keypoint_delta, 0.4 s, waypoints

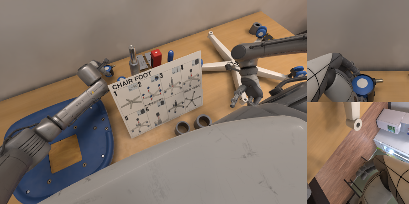R 367 575 266, -49 35 -80, 83 46 -30, 80, tips 11 3 134, 26 99 135, 7 99 135, -11 44 71. L -270 668 556, 34 87 36, 72 1 -69, 33, tips 14 -24 134, 26 -79 136, 7 -66 133, -11 -47 60. Base. Camera 731, 0 88 47, 100 0 0

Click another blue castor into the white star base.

R500501500496497501504502498t500500500i500500500m500501500r500500499 L511411518439524490477512478t501476494i498519496m499504499r500500500 B500500500
